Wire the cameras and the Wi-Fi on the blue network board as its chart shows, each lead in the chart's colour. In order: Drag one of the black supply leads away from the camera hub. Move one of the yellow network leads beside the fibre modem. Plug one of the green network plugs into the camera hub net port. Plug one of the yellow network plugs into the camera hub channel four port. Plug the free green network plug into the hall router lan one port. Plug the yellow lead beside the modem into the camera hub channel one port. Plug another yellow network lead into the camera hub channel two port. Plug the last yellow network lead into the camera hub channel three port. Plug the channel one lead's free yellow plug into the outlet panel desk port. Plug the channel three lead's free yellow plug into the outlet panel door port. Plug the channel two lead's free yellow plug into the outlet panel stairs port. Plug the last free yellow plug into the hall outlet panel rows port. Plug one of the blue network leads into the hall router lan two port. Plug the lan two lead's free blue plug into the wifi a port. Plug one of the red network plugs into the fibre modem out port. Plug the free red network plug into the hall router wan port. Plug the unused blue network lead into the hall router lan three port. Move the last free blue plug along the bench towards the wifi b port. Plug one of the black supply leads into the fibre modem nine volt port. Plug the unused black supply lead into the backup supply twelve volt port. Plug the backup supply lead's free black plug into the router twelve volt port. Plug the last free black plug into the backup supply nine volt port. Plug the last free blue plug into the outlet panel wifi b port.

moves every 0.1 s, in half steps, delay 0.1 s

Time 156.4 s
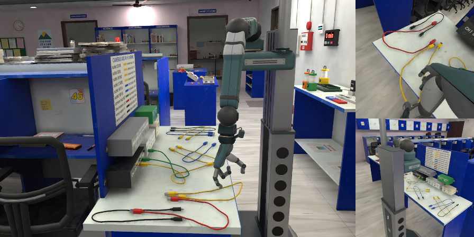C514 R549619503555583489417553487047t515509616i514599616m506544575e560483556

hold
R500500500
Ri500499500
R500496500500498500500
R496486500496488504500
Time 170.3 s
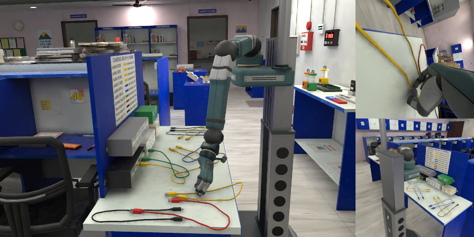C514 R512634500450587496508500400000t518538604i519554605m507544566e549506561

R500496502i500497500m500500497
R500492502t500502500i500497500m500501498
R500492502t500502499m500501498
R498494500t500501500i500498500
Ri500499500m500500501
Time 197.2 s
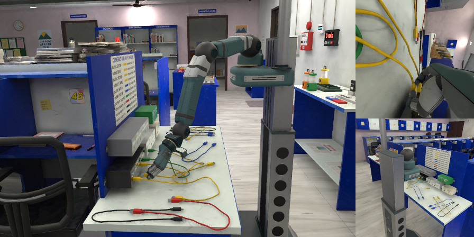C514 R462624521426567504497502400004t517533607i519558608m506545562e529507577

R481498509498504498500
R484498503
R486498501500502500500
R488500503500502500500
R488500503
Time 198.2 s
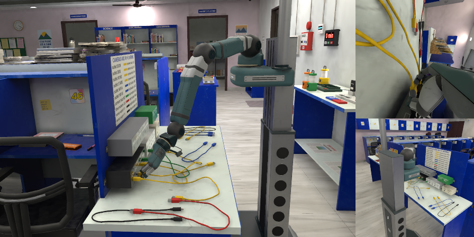C514 R457623523427568505494502400004t519533606i520558608m506545562e528508578

Rt501517491i502483490
Rt501518490i503482489
hold
hold
R496500502494504500500
R494498502488506501500
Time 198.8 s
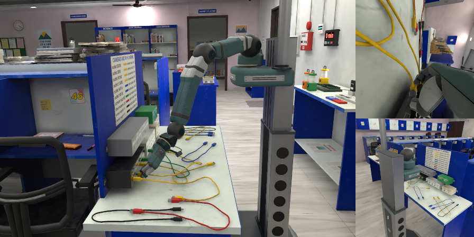C514 R457623523427568505494502400004t518533607i520558608m506545562e528508578

R494498502488506501500
hold
R496498502504498502500
R496498500514494499500
R496500500520490499500
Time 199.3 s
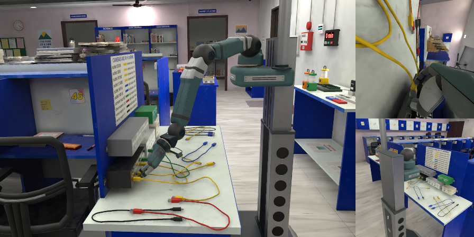C514 R457623523426567504492498400004t518533607i520558609m506545562e527508578

R496500500520490499500
hold
R496500502502500500500
R496500502492504501500
R496500502488508501500
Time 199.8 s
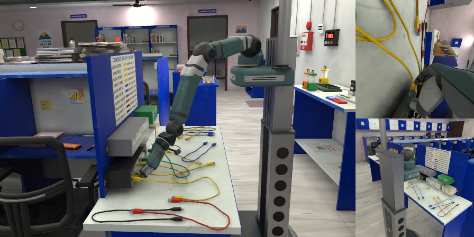C514 R457623523427567507497508400004t519533607i519558608m506545562e528507578

R498500502490506501500
hold
hold
R496500502t502519488i503481487
Rt502520487i503480486
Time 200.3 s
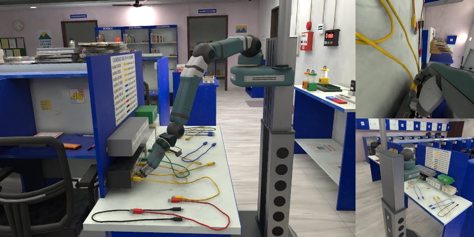C514 R457623523427568505494501400004t518533607i519558609m506545562e527508578

R492498503t502521487
R488498503
R484498501500502500500
R482498501
R478498501
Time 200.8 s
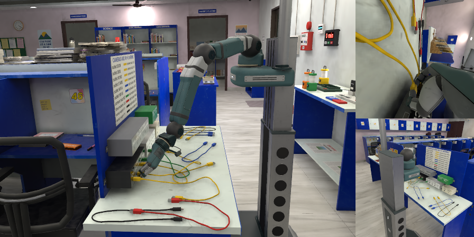C514 R456623523427568506494502400004t519533607i519558608m506545562e527508579

R476498502
R476500504500504500500
R476502504
R484502501500502500500
hold
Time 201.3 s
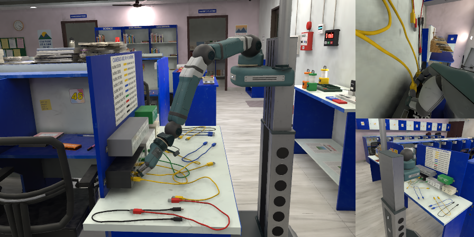C514 R454623523427568506493502400004t520533606i519558608m506545562e527509579

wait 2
R490502503
R494502502
R498502502500500500500
R500502502
R500502502
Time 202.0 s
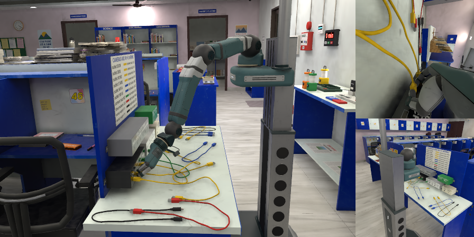C514 R454623523426568506493501400004t520533607i519558609m506545562e527509579

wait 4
Rt500511495i502489494
Rt501500500i500499500
Rt500498500i500502500
Rt500495502i499504500
Rt499494501i499508499m500499503
Rt498496500m500498507
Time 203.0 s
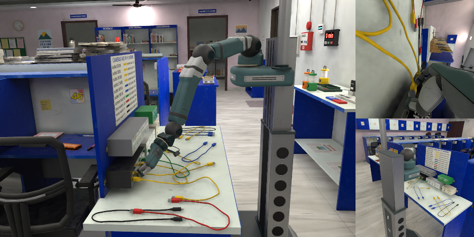C514 R455623523427568506493501400008t520530608i518560608m506545562e527509579

Rt498500498i499507499m500498507
Ri499506500m500499507
R500496500m500500505
R506488500m500500504
R516476497500498500500
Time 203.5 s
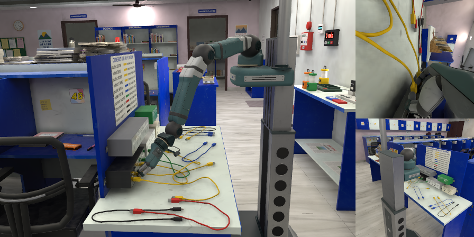C514 R455622523427568506493501400011t518529606i517567607m507543572e527507579

R530464498500496500500i500501501
R542460499500494500500i500498500
R548462497500494500500i500497500
R544470497502494500500i500497500
R532480498502496500500
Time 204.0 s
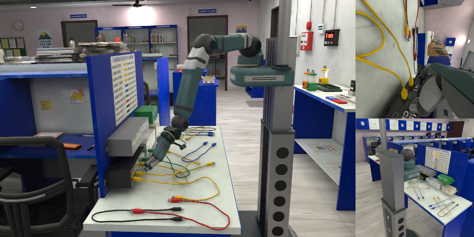C514 R465614522426568503497501400011t517529606i517567608m506543574e530495576

R518488499500498500500i500499500
R508494499
hold
hold
hold
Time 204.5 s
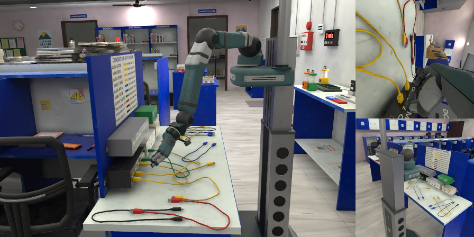C514 R468612522426568502499501400011t517529606i517566608m507543574e530492575

R503502520498504496500t499495500i499504500
R509502542493512492500
R515500577487520487500
R519498607483528483500
R523498629481536479500i500501500
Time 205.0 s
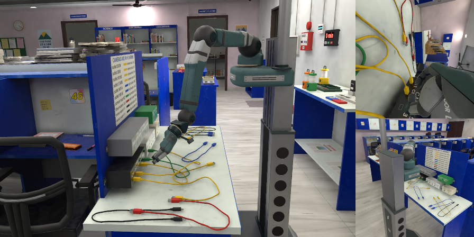C514 R471612533432573505488496401017t517524606i517569608m506543574e529490577

R523496637479540479500
R525498641477542480500
R525500643477544481500
R526498645477546481500
R526498645475548482500
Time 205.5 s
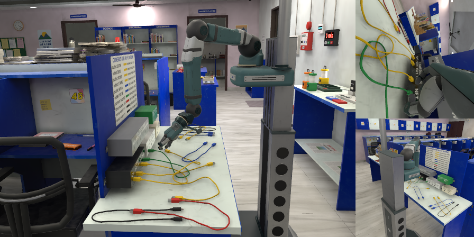C514 R480612571451586510449481416018t516524606i517570608m506543574e519482592

R526498645473552484500
R526500645473554486500
R526500647473556488500
R526500645473558490500
R528500646473560490500
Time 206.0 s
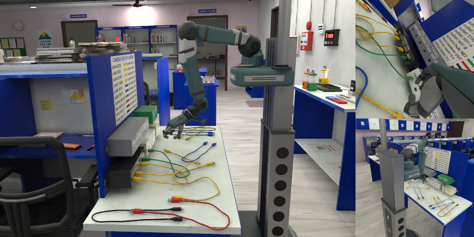C514 R488611606467594507414473456018t516524606i517570608m506543574e510483614

R528500646471562492500
R528498646472566496500
R530498646472566498500
R532500644472568500500
R532500646472568502500
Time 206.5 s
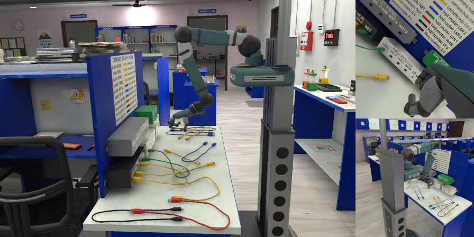C514 R496611641473596498405473517018t516524606i517570608m506543574e507485644

R532500646472570504500
R532500646472570506500
R532500644472568508500
R532498644475568512500
R532498644475566514500
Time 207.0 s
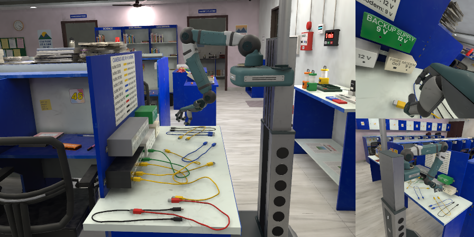C514 R503611676464593492434480573018t516524606i517570608m506543574e517485676

R534500644475564514500
R533508640477560516500
R533520628479556515500
R527544604479548517500
R519564579481540517500
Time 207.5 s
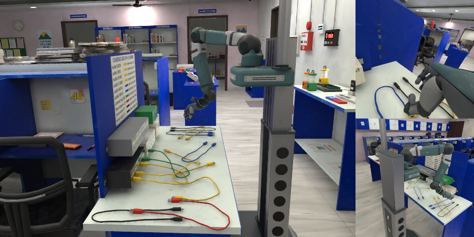C514 R509614707448585495481494598018t516524606i517570608m506543574e532487696

R513566549487526513500
R510552527492516507500
R507528514496508504500
R504510506
hold
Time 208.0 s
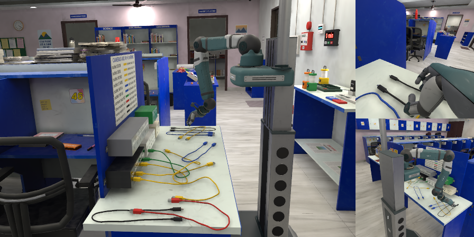C514 R511625714441581497495500600018t516524606i517570608m506543574e535498700

hold
hold
R489506509t501504501i501495500
R477512518500498500500
R462518529t501504500i501495500
R454522535500496500500i500496500
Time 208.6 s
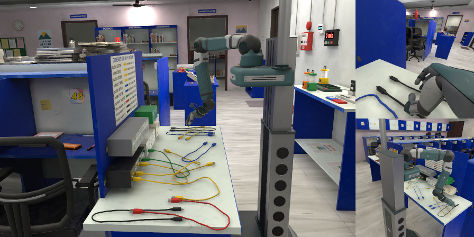C514 R509626716441581497495500600013t517527607i518567608m506543574e535499699

R460528531t500502500
R475532520t500502500
R491530511t500499500
R498522504t500501499i501496499m500500499
R500512502t500502500i500499500m500500501
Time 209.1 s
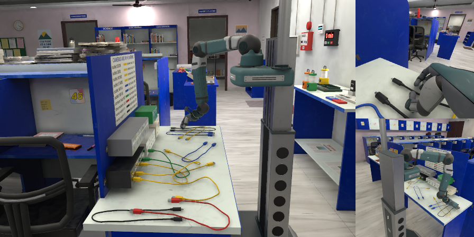C514 R500634722441581496493500600008t517530606i518563608m507543574e534505698

Rt500502499i500498499m500501500
Rt500504499i500497499m500500497
R502504500t500503499i500498499
Ri500497500m500500497
Rt500504499i501496499m500500497
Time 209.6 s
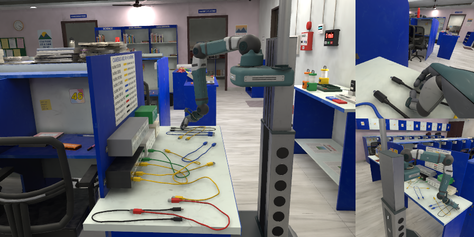C514 R500635722441581496493500600003t518533605i518559606m507543571e534506698

Rm500500497
Rt500504499i501496499m500500497
Rt500503500m500500497
Rt500503500i500497500m500500497
Rm500500497
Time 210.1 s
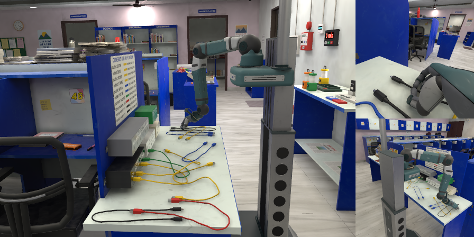C514 R500635722441581496493500600000t519537604i520554605m507543567e534506698

R500496500t499503500i500497500m500501498
R500490500m500501498
R500480500
R500470500t500502500i500499500
R498458500t500501500m500500501
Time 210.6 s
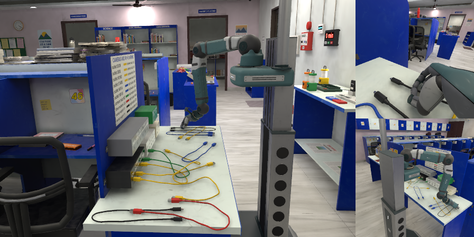C514 R501633722441581496493500600000t518539605i519553606m507544563e534504698

R496448498m500500502
R492434499500498500500m500500503
R490424499
R486416497500496500500t500502499i500498499
R484412497
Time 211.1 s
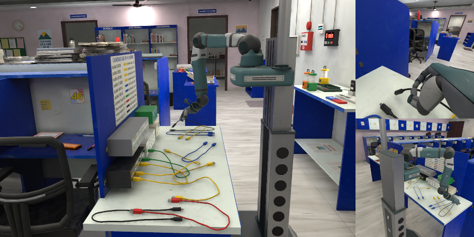C514 R499616722441581495492500600000t518539606i519553607m507544566e534485697

R478412499500496500500
R472414500500496500500
R466416500500494500500
R464416500500494500500
R462416501
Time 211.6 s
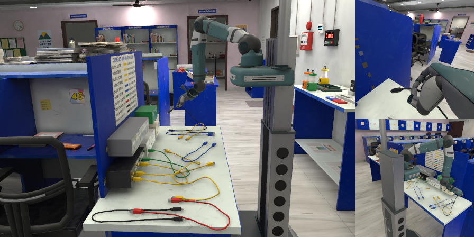C514 R494596722441581494489500599000t518539606i519553607m507544566e536468691

R462416503498496500500m500500501
R464416502500494500500
R464416500500494500500
R466420500500494500500
R468428500i500498500
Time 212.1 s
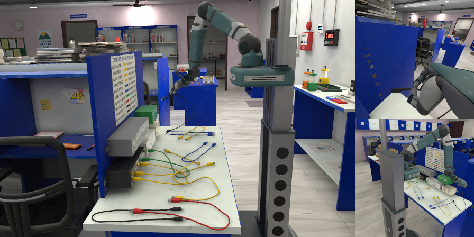C514 R484572723442581491484500599000t518539606i519553607m507544567e542447680

R476444502500496500500
R484462501
R490482501
hold
hold
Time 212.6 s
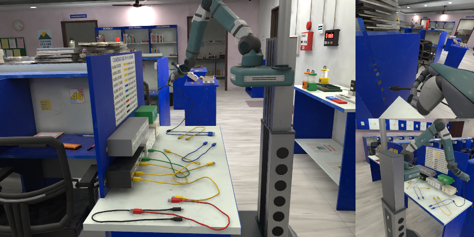C514 R479562723442581490482500598000t518539606i519553608m507544567e545441676

hold
hold
hold
hold
hold
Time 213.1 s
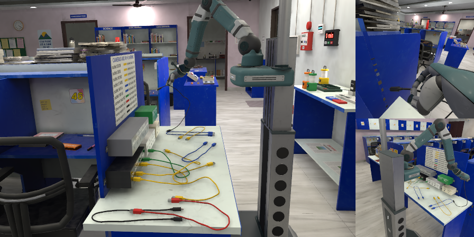C514 R479562723442581490482500598000t518539606i519553608m507544567e545441676

hold
hold
hold
hold
hold
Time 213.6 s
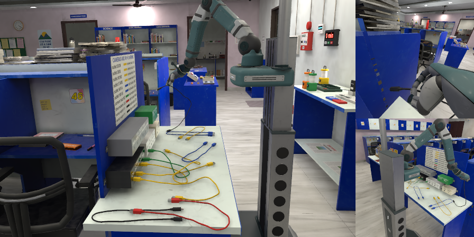C514 R479562723442581490482500598000t518539606i519553608m507544567e545441676

hold
hold
B498500500
B490500499
B475500498
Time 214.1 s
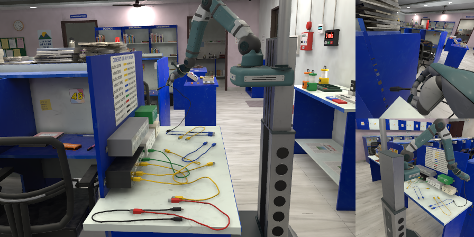C514 R479562723442581490482500598000t518539606i519553608m507544567e546441676

B459500496
B448500496
B445500495
B450500495
B461500496
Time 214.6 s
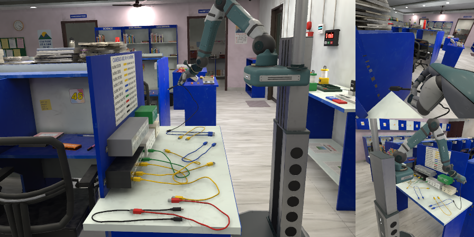C514 R504561723442581490483500599000t518539606i519553608m507544567e571441675

B477500498
R496502500
hold
hold
hold
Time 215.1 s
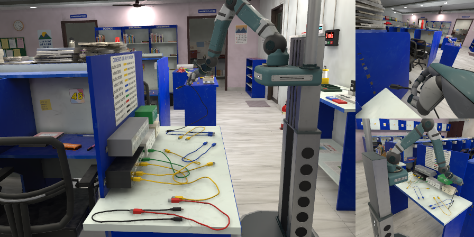C514 R512562723442581491484500599000t518539606i519553608m507544567e577441675

hold
hold
hold
hold
hold
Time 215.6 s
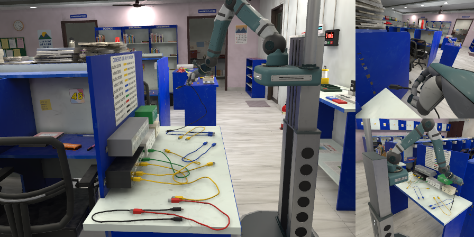C514 R512562723442581491484500599000t518539606i519553608m507544567e577441675

hold
hold
hold
hold
R509504491502498498500
